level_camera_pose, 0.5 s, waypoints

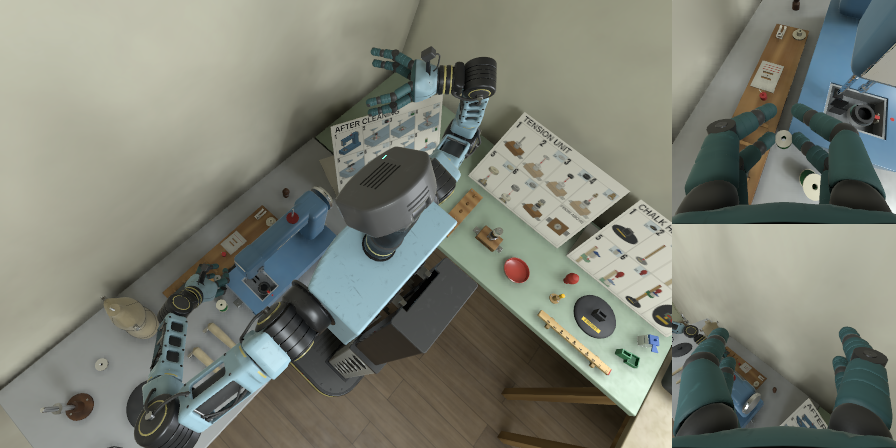R 166 675 627, -95 28 12, 9 -10 99, 112, tips 19 -66 131, 19 66 131, -19 66 131, -19 -66 131. L -218 1190 317, 29 72 63, 91 0 -42, 14, tips 19 15 131, 19 -15 131, -19 -16 132, -19 16 131. Base. Camera 1290, 11 92 38, 99 -12 0
R542669407405528512509490599112t500500500i500500500m500500500r500500500 L446798329529572563591500458014t500500500i500500500m500500500r500500500 B500500500

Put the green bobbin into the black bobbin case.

L466796314501568574600500498015i500499501m500505498r500495498
